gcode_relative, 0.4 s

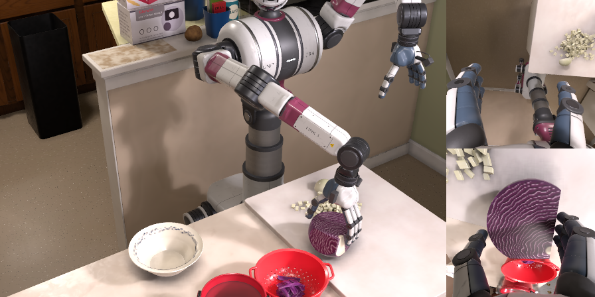R 654 -214 95, -5 -18 -98, 94 34 -11, 120, tips 0 -69 145, 23 68 147, 0 68 147, -23 68 147. L 460 203 324, 0 0 -100, 0 -100 0, 126, tips 0 76 145, 23 -74 147, 0 -74 147, -23 -74 147. Camera 1638 -1159 1210, -72 44 -54, 53 85 -1

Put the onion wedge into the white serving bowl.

T1 G91 G1 X-0.5 Y0.1 Z17.5 A0.0 B0.0 C0.0 S118.6
T1 M100 (thumb) 0.0 2.5 -0.3
T1 M100 (ring) 0.0 1.2 0.0
